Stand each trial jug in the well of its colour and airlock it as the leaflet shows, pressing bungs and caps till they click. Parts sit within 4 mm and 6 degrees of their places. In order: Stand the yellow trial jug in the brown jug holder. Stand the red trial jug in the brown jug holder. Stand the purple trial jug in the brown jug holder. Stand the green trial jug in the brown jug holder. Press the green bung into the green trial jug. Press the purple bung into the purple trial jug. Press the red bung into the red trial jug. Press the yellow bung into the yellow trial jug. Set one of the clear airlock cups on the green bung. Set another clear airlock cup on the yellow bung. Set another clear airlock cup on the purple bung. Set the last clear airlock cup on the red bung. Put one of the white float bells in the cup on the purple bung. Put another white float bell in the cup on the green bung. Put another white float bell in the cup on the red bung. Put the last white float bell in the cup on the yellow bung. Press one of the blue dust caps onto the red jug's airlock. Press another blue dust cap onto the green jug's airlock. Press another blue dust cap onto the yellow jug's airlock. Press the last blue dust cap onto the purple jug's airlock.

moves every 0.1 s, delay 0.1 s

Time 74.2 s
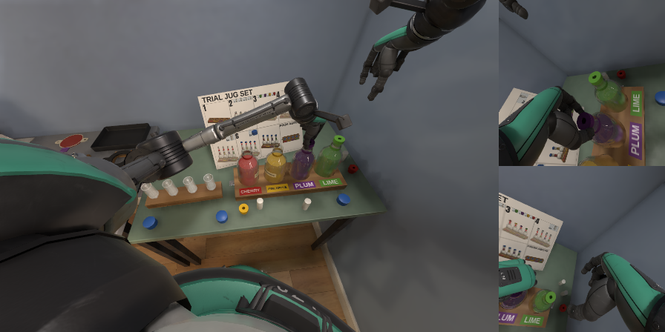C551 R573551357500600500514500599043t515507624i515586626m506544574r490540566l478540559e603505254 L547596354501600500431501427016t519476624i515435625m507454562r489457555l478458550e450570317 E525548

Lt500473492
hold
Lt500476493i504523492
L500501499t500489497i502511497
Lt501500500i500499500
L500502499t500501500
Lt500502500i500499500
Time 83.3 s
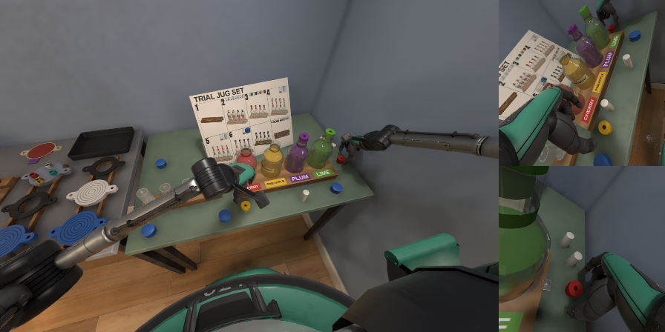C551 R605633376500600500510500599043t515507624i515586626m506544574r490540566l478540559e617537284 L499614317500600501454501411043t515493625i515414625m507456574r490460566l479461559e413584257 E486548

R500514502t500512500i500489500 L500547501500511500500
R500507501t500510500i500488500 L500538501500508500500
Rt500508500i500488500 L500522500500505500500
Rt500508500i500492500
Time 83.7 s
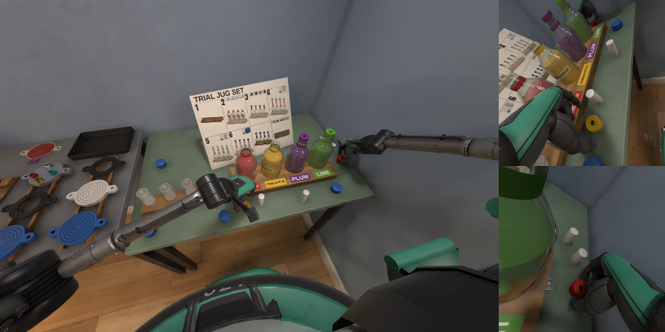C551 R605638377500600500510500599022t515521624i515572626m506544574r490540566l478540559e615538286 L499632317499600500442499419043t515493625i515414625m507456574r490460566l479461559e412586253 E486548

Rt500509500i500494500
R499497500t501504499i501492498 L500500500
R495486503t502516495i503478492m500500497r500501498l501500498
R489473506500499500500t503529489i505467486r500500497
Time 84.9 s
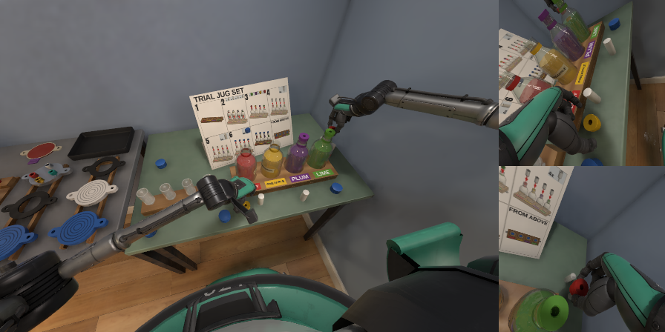C551 R580599386500600500501500600015t514525624i519566626m506544565r490541558l479541553e616531286 L499633318500600500441500419043t515493625i515414625m507456574r490460566l479461559e412586253 E486548

R454476507500494500500t503514497m500501498l500501498
R448488505500493500500r499501499
R445496501500493500500t502516496i502485496m500501499e483493521
R444496497500492500500
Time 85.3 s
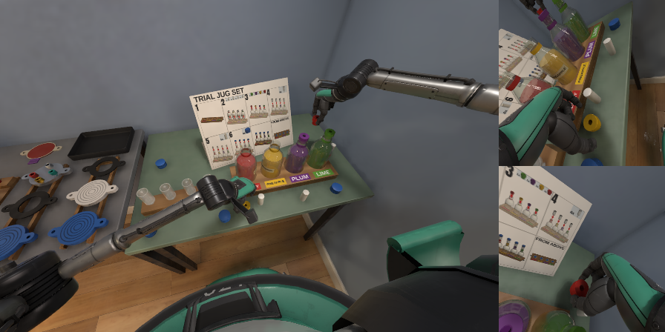C551 R562593387500600500492500600017t516523624i515565625m507545563r490541556l478542551e612530292 L499633318500600500441500419043t515493625i515414625m507456574r490460566l479461559e412586253 E486548

R445495492500492500500r500502499
R447495487500493500500
R448495482500493501500
R449495478500492501500e485494513
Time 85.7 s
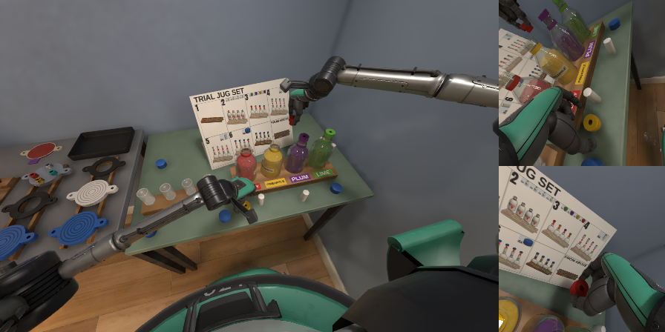C551 R539591383500600500481500598017t516524624i515566626m507545562r490543556l478542551e604528300 L499633318500600500441500419043t515493625i515414625m507456574r490460566l479461559e412586253 E486548

R451495474500492500500
R453495471500493500500t501516496
R455496467499493500500t501519495i503481494
R457496464499493500500t501523493i504477492e487494509
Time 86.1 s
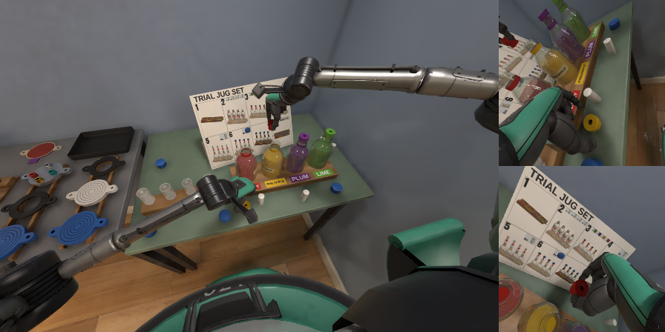C551 R516589370500600500469500595017t516524624i515566625m507545562r490543556l478542551e597526305 L499633317500600500441500419043t515493625i515414625m507456574r490460566l479461559e412586253 E486548

R460496461500493501500t502526492i505474490
R464497461500494501500t502529490i505471488
R472501467499495500500t503532488i504468486
R480504477499496500500t505533487i502467484
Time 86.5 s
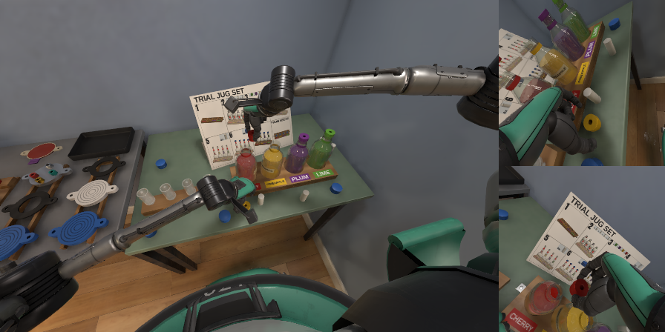C551 R501588354500600500461500592015t513525624i519565626m507545562r490543556l478542551e592525309 L499633318500600500441500419043t515493625i515414625m507456574r490460566l479461559e412586253 E486548

R490503488
Rt506526492i503474489
R500499499t504518496i502482494m500500499l500501499
Rt504514497i497485495
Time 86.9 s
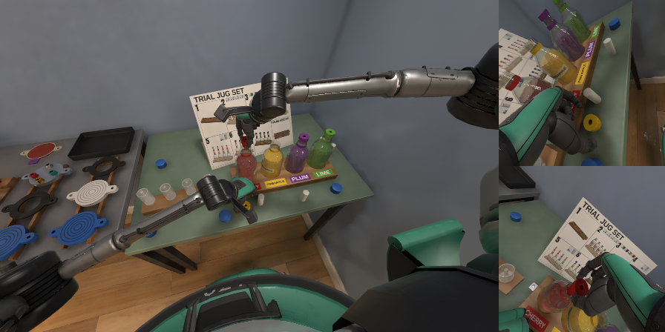C551 R498589351500600500459500591014t513525624i525564626m507545562r490543556l478542551e591525309 L499633318500600500441500419043t515493625i515414625m507456574r490460566l479461559e412586253 E486548

R500500500501500500500t506514496i492485494
R499502500504500498500t505516496i498486495m500500501l500499501
R499505498507500496500e494498503
R499506498507500496500e495497503
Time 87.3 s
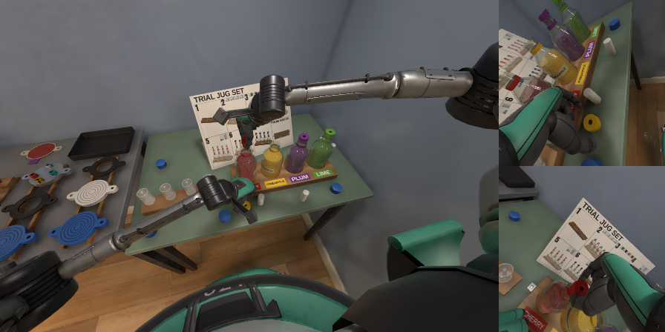C551 R498590351502600504459497591017t518523624i515565625m507545562r490543555l478542550e590525310 L499633318500600500441500419043t515493625i515414625m507456574r490460566l479461559e412586253 E486548

R500505499t499516496i502486496
R500506500
R501506500
R500506500
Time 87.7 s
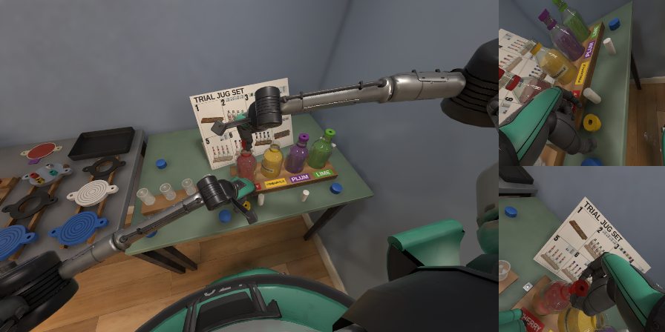C551 R498593351504600508459494591016t517524624i515565625m507545562r490543556l478542551e589525311 L499633318500600500441500419043t515493625i515414625m507456574r490460566l479461559e412586253 E486548

R501506499t500516496i503484495
R501507500t500520495i503481494
R502509500t500523493i504477492
R502509500t500526492i504474490
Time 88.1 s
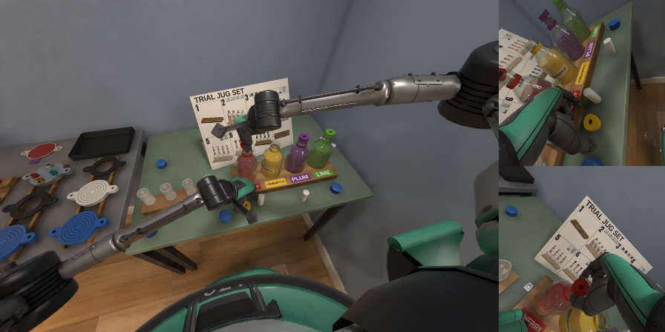C551 R498595351504600509459494591015t517525624i515565625m507545562r490543556l478542551e588526311 L499633318500600500441500419043t515493625i515414625m507456574r490460566l479461559e412586253 E486548

R502509500t500529490i505471488
R502510500t501532488i506468485
R501498501i506468485
Rt500526490i504473488
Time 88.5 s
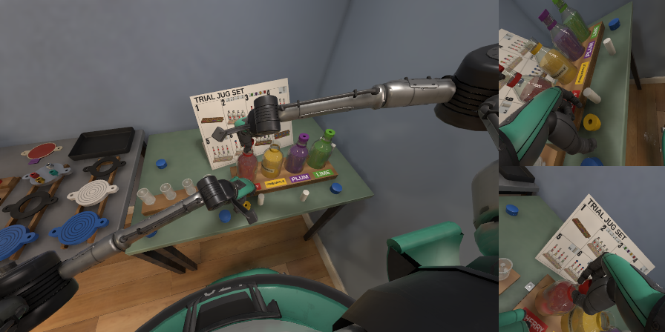C551 R498596351504600508459494591000t517540620i518549620m507545562r490543556l478542551e588527311 L499633318500600500441500419043t515493625i515414625m507456574r490460566l479461559e412586253 E486548

Rt501518493l501500500
R501500499t502519492i503483492
Rt503521490i503483490
Rt503522490
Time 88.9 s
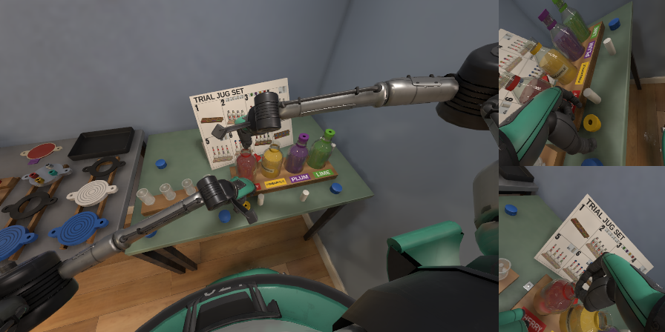C551 R498595351504600508459494591000t516541621i518550621m507545562r490543556l478542551e588526311 L499633318500600500441500419043t515493625i515414625m507456574r490460566l479461559e412586253 E486548

Rt499490504i498514504m500498509r500497508l501498506
hold
hold
Rt500495501l500500502
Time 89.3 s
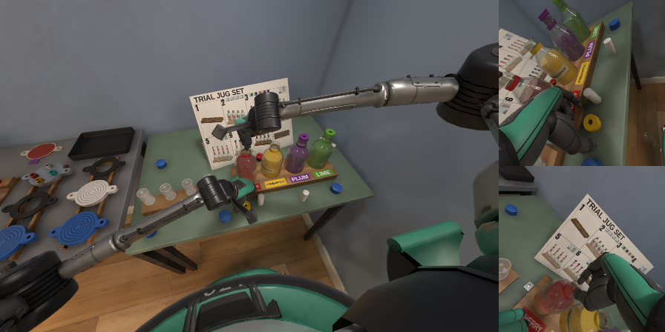C551 R498595351504600508459494591002t515535624i516561625m507543571r490540563l479540556e588527311 L499633318500600500441500419043t515493625i515414625m507456574r490460566l479461559e412586253 E486548

R500501499t500495501m500500502r500500502l500500502
R501503499t500494501r500500502
R501506499t500493501m500500502r500500502l500500502
R501508499
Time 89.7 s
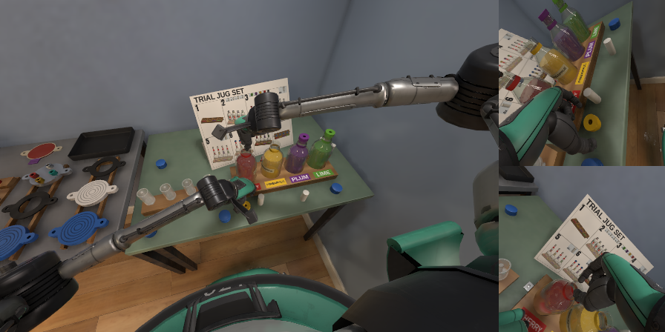C551 R498595351504600508459494591004t515534623i516563625m507543573r490540565l479539558e588527311 L499633318500600500441500419043t515493625i515414625m507456574r490460566l479461559e412586253 E486548

R500508499t500492501
R500506499
Rt500495501
hold
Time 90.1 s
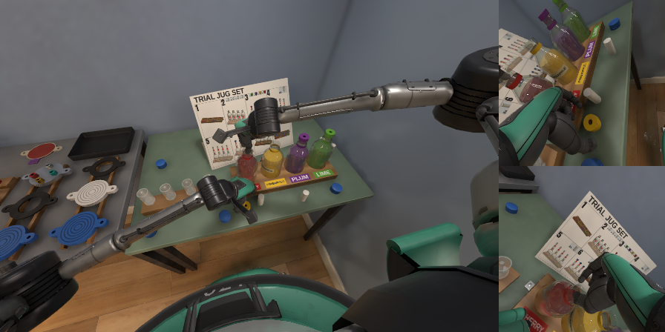C551 R498598351504600508459494591009t515529624i516564625m507543574r490540566l478540559e588528311 L499633318500600500441500419043t515493625i515414625m507456574r490460566l479461559e412586253 E486548

hold
R500496502
R499491504t500497501
R499484505
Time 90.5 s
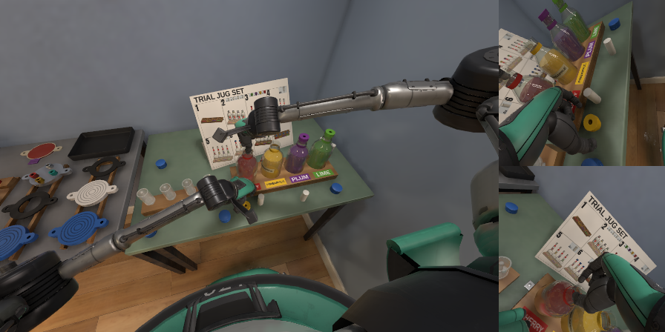C551 R498597351504600508459494591010t515529624i516564625m507543574r490540566l478540559e588528311 L499633318500600500441500419043t515493625i515414625m507456574r490460566l479461559e412586253 E486548

R500482506500499500500t500498501
R504484511499493501500
R508488518497487501500t500502500
R513492525496484501500t500503499e513496492
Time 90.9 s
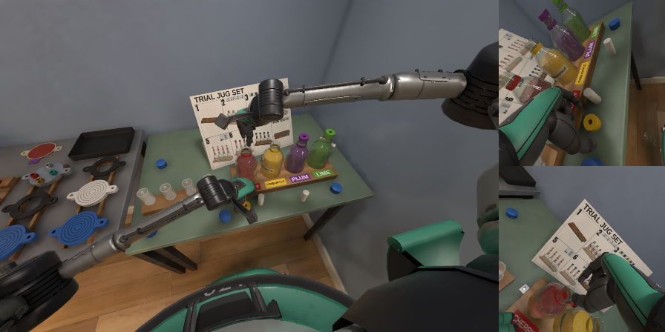C551 R499590356503600506450496587011t515527625i516564625m507543574r490540566l478540559e591525310 L499633318500600500441500419043t515493625i515414625m507456574r490460566l479461559e412586253 E486548

R517496531496483502500t500503499e513498492
R522504537497483503500e508502495
R525512540497483502500e504508498
R527522538497483501500e497514503
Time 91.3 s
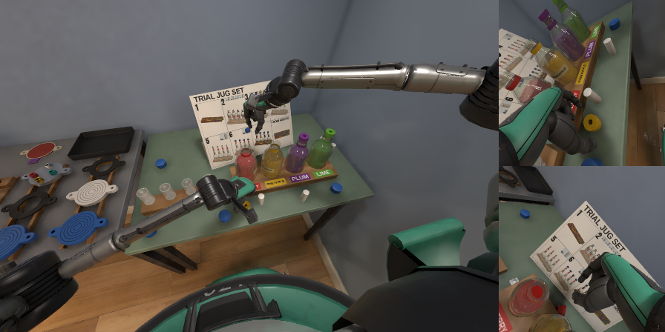C551 R507591371500600501431499572009t515530624i516564625m507543574r490540566l478540559e594526308 L499633318500600500441500419043t515493625i515414625m507456574r490460566l479461559e412586253 E486548

R526530532497483501500
R522534521497483502500
R517538510497483502500
R513541505497483501500
